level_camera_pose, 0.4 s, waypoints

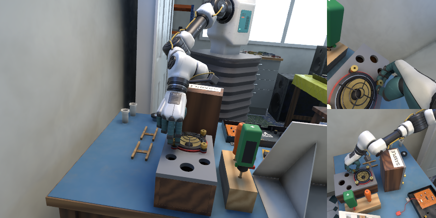R 56 318 579, 0 100 1, -21 1 -98, 10, tips 15 36 123, 24 60 125, 6 61 124, -10 40 64, -21 39 58. Base. Camera 456, 2 36 93, 100 -7 0
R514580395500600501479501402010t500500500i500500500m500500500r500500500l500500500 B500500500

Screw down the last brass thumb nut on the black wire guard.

R514580394500600500416500446000t502513496i499493498m500492498r500500496l501501497
